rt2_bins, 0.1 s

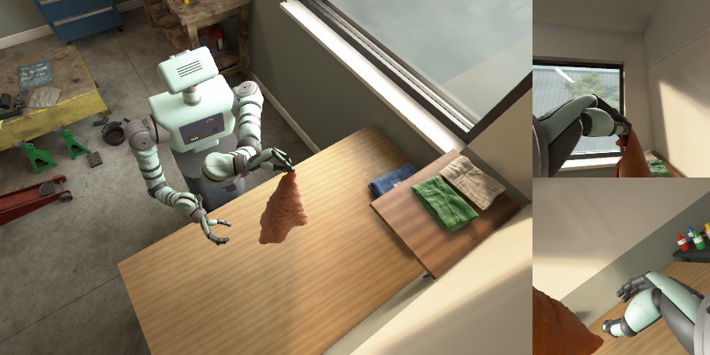R 512 -82 285, 52 84 -14, 85 -53 0, 43, tips 13 12 105, 18 67 105, 3 67 105. L 561 120 678, 67 65 -36, 32 -69 -64, 0, tips 13 -39 105, 18 -45 106, 2 -40 104. Base. Camera 870 -129 1342, -42 24 -88, 45 89 3

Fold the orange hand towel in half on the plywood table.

0 128 129 128 128 128 128 120 128 128 128 128 128 128 128 128 128 128 128 128 128 128 128 255 128 128 128 128 128 128 128 128 128 128 129 131
